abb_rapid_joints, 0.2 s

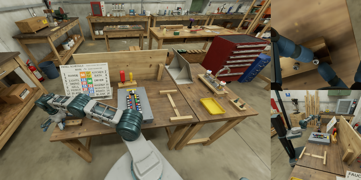R joints 8 -44 70 39 0 70 46, 660 298 16, 0 0 -100, 99 -16 0, 17, tips 0 -18 127, 124 0 138, 0 18 127, -124 0 138. Torso joints 573. Base. Head -38 43. Camera 5 112 750, 58 -45 -68, -61 -79 0
MoveAbsJ [8.0,-44.3,70.5,38.9,-0.3,70.5,45.9], vmax, fine, tool0;
g_MoveTo 16.9;
Set_thumb [0.0,-18.1,126.6];
Set_index [124.2,0.0,137.7];
Set_middle [0.0,17.9,126.5];
Set_ring [-124.1,0.0,138.0];
Set_torso [572.7];
Set_base [0.0,0.0,0.0];
Set_head [-37.7,42.9];

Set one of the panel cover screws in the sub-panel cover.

MoveAbsJ [7.8,-44.3,70.6,39.0,-0.3,70.4,46.0], vmax, fine, tool0;
g_MoveTo 20.5;
Set_thumb [0.0,-19.5,128.3];
Set_index [123.7,0.0,138.3];
Set_middle [0.0,20.0,128.8];
Set_ring [-124.1,0.0,137.8];
